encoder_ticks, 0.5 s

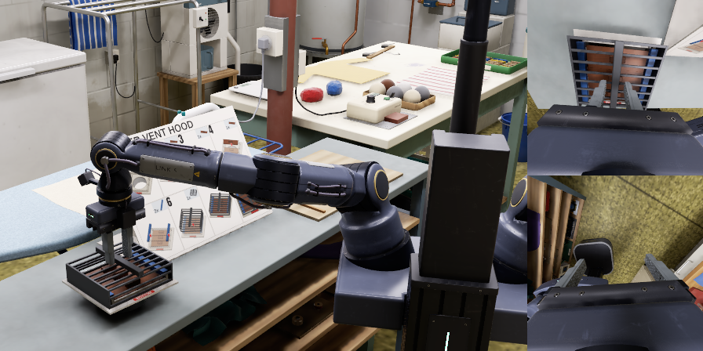R joints -2 10 -1 82 -20 88 2, 430 -304 1115, 0 0 -100, 0 -100 0, 110. L joints -21 -61 -75 57 -69 97 -37, -232 669 967, 1 0 -100, 83 -56 1, 32. Torso joints 485. Base. Camera -1488 173 1690, 91 15 -38, 17 -99 2
2023,2163,2032,2985,1822,3049,2066,110,1805,1354,1190,2692,1258,3148,1622,32,485,0,0,2048

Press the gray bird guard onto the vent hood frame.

2024,2163,2032,2985,1823,3049,2066,110,1880,1425,1252,2726,1322,3209,1642,32,485,0,0,2048
